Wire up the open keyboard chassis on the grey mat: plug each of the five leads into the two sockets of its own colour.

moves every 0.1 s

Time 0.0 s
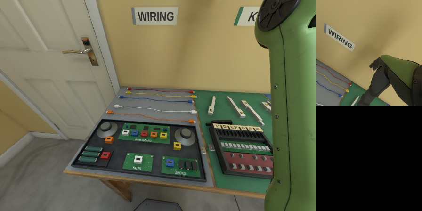C541 R548486358500600500511500599096t515488623i521606624m504606625r487607622e547497292 E506541

hold
Rm500498500
Ri498500500m500481499r500489501
Ri496500500m500456485r500458494
Ri495500500m502446462r502437467
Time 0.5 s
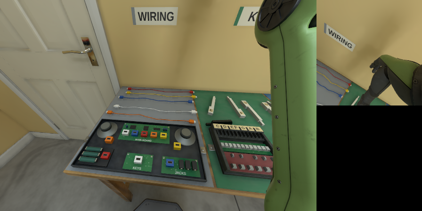C541 R548486358500600500511500599091t515488623i519605624m504582622r487588622e547497292 E506541

Rm502461457r503451448
Ri498500500m502484471r502480459
Rr501497481
Rm500499494r500499493
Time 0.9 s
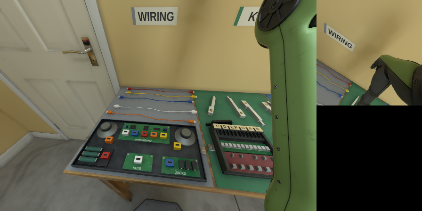C541 R548486358500600500511500599072t515488623i515605624m506544579r490540571e547497292 E506541

Rm500500495r500500495
B500500503
B500500512
B500500525
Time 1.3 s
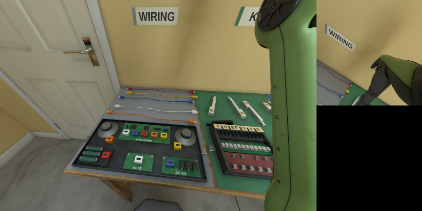C541 R548486358500600500511500599072t515488623i515606624m506544574r490540567e547497292 E506541

R498500501 B500500537
B500500548
B500500557
R499500500 B500500565
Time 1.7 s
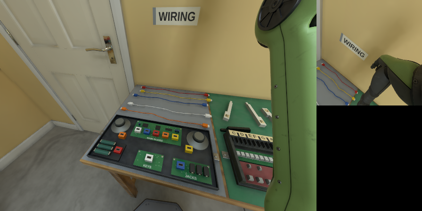C541 R547486358500600500511500599072t515488623i515606624m506544574r490540567e547497292 E506541

B500500572
B500500576
R498500500 B500500578
B500500579
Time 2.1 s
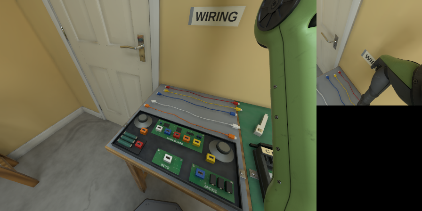C541 R547486358500600500511500599072t515488623i515606624m506544574r490540567e546497292 E506541

B500500578
B500500574
B500500569
B500500562
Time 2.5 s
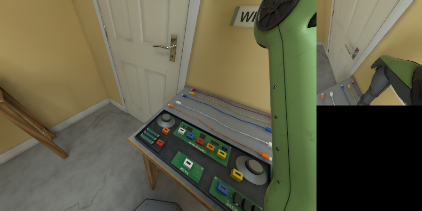C541 R547486358500600500511500599072t515488623i515606624m506544574r490540567e546497292 E506541

R501499500 B500500553
B500500542
R502500499 B500500531
B500500519
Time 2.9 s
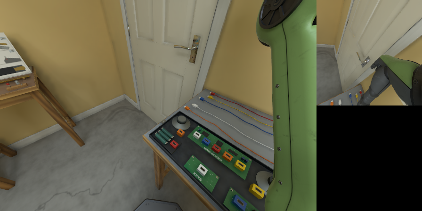C541 R547486358500600500511500599072t515488623i515606624m506544574r490540567e547496292 E506541

B500500508
R501500499 B497500507
B492500515
B486500528
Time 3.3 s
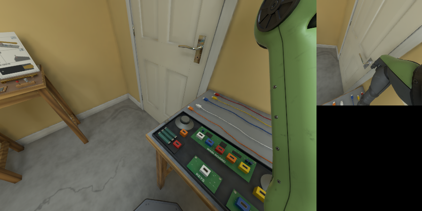C541 R548487358500600500511500599072t515488623i515606624m506544574r490540567e546497292 E506541

B481499539
R498499499 B476499549
R498499500 B472499557
B468498565
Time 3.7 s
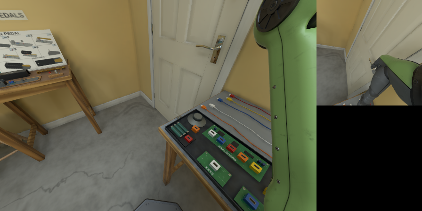C541 R547487358500600500511500599072t515488623i515606624m506544574r490540567e547497292 E506541

R499499499 B465498572
B463497575
B461497579
B460497580
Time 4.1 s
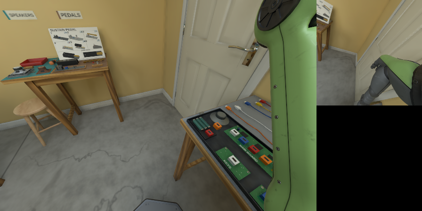C541 R547486358500600500511500599072t515488623i515606624m506544574r490540567e547497292 E506541

B460497580
B461497579
R500500500 B463497575
B465497570
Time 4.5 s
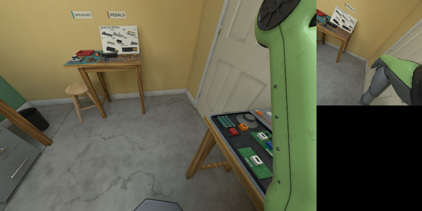C541 R547486358500600500511500599072t515488623i515606624m506544574r490540567e547497292 E506541

B468498564
B472498556
B477498548
B481499538
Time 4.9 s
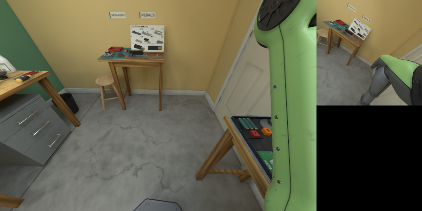C541 R547486358500600500511500599072t515488623i515606624m506544574r490540567e547497292 E506541

R502501501 B486499527
B491499517
R502500500
hold
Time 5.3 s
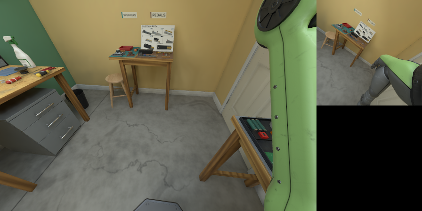C541 R548486358500600500511500599072t515488623i515606624m506544574r490540567e547497292 E506541

hold
hold
hold
B500500500 E497501
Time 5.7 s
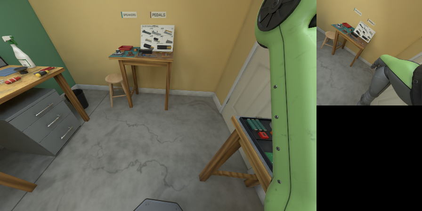C541 R548486358500600500511500599072t515488623i515606624m506544574r490540567e547497292 E506541

E479507
E448516
E415526
E393532
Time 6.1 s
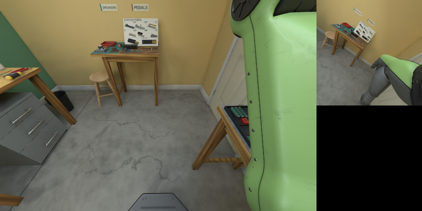C544 R525485365500600500494500600072t515488623i515606624m506544574r490540567e536496300 E496544

E391533
E411527
E444517
hold
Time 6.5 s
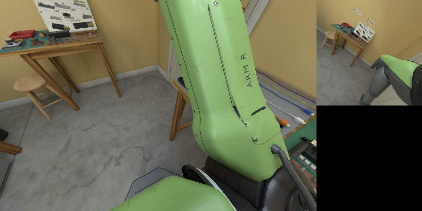C551 R471483365500600500455500590072t515488623i515606624m506544574r490540567e505493309 E473551

hold
hold
hold
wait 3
R500497500e500497500
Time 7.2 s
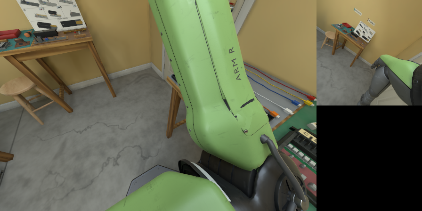C552 R466483364500600500452500588072t515488623i515606624m506544574r490540567e503493309 E471552

R500492500e500492500
R500486500e500486500
R500481500e500481500
R500476500e503473495
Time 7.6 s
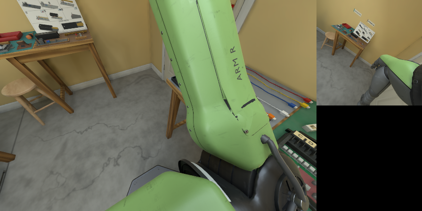C552 R466483364500600500452500588072t515488623i515606624m506544574r490540567e503493309 E471552

R500473500e508462486
R500474499e507465488
R500475499e504471493
R499477501e500477499
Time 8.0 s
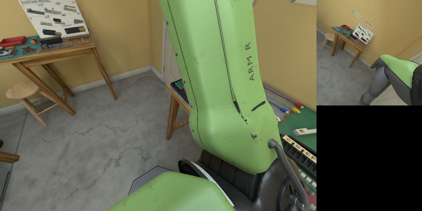C552 R466481364500600500452500588072t515488623i515606624m506544574r490540567e505488305 E471552

R499476501e501476498
R499476500e500477499
R500476500e500478501
R500478501e499480502
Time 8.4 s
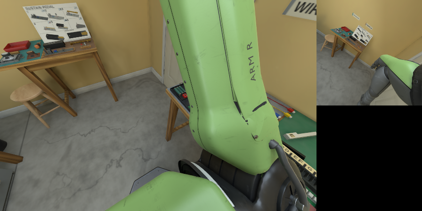C552 R466481364500600500452500588072t515488623i515606624m506544574r490540567e505488305 E471552

R500478501e499480502
R500476500e501476498
R500477499e500477500
R500477499e500477499
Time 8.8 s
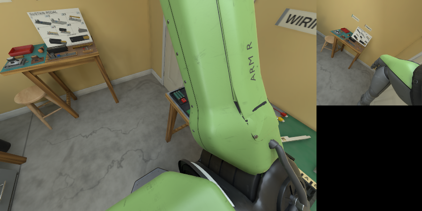C552 R466481364500600500452500588072t515488623i515606624m506544574r490540567e505488305 E471552

R499477501e500478500
R499477501e500477499
R499476500e500477500
R500477499e499479501
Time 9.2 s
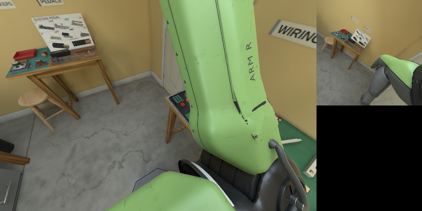C552 R466481364500600500452500588072t515488623i515606624m506544574r490540567e505488305 E471552

R500479500e496487508
R500485501e491498517
R500491501e493500513
hold
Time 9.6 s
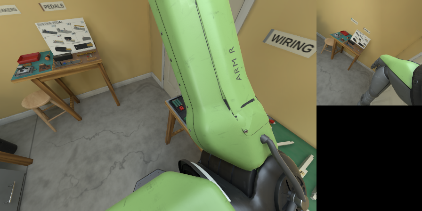C552 R466483364500600500452500588072t515488623i515606624m506544574r490540567e503494310 E471552

R500499499
hold
hold
hold
